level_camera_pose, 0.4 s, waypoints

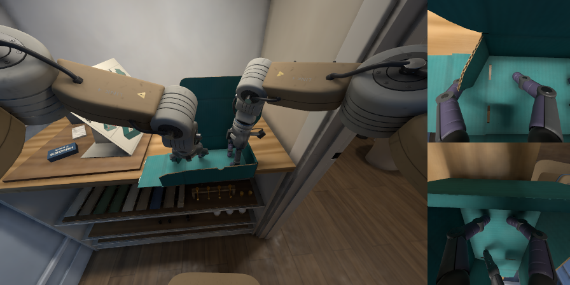R 64 395 368, -15 99 3, 11 4 -99, 29, tips 0 -24 146, 0 22 145. L -86 393 376, -5 85 52, 98 -5 18, 72, tips 0 34 146, 0 -55 146. Base. Head 1 40. Camera 414, 0 65 76, 100 0 0
R516599342485599503511504401029t500500500i500500500 L479598344495585552598495518072t500500500i500500500 B500500500 E500500

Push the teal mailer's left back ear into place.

R516602342485599503511504401048i500519505 L478594342507585552597482515063t500501500i500510501 E499500
